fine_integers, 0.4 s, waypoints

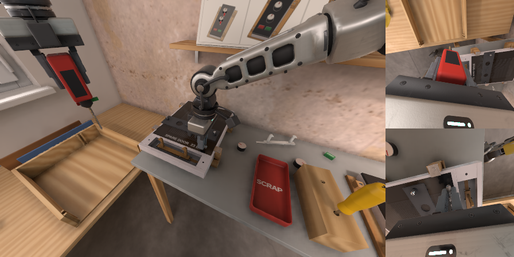R 423 -32 109, 0 0 -100, -89 45 0, 9. L 451 302 310, 0 0 -100, 65 -76 0, 42. Base. Head 0 40. Camera 125 0 427, 76 0 -64, 0 -100 0
42253,-3170,10929,16420,-26779,-50,947,45104,30193,30981,29466,10893,-10,4186,0,0,0,0,6996

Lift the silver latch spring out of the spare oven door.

44452,-4830,10707,16441,-26799,-11,0,45083,30185,31092,29467,10894,-9,3186,-1,-2,-1,-3,6993
